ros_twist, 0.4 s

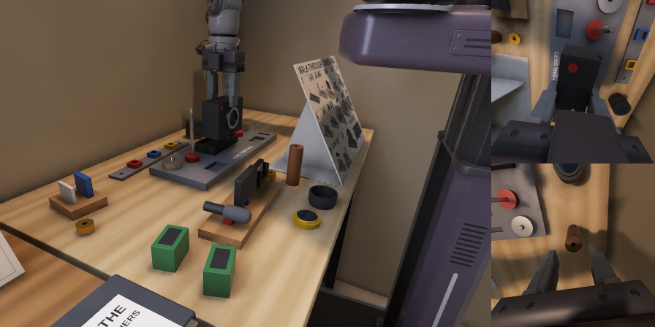R 561 -234 138, 0 -1 -100, 100 0 0, 48. L 422 15 162, -1 0 -100, 99 -11 -1, 50. Base. Camera 86 725 331, 32 -86 -40, -93 -37 5

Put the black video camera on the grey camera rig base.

right_twist: {linear: {x: 0.000, y: 0.000, z: 0.000}, angular: {x: 0.00, y: 0.00, z: 0.00}}
right_gripper: {position: 0.048}
left_twist: {linear: {x: 0.054, y: -0.062, z: -0.038}, angular: {x: 0.01, y: 0.00, z: 0.06}}
left_gripper: {position: 0.039}
cmd_vel: {linear: {x: 0.000, y: 0.000}, angular: {z: 0.000}}
